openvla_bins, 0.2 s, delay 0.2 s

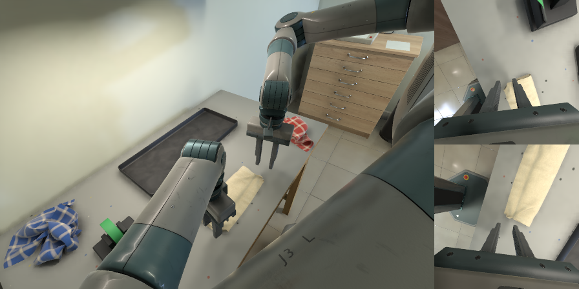R 164 62 716, 5 74 67, -90 -26 35, 35. L -13 219 556, 5 74 67, -65 -49 59, 33. Base. Camera 1378, -5 -74 -67

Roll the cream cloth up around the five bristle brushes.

126 126 129 128 135 134 69 125 127 129 128 122 121 78 128 128 128
